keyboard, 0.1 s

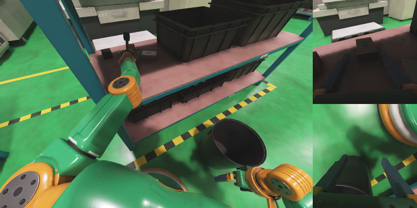R 284 507 10, 0 100 0, -95 0 30, 80. L -150 280 615, -14 26 95, 99 0 15, 72. Camera 782, 0 78 62, 100 0 0

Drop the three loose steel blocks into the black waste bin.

L> a1 w2 e1
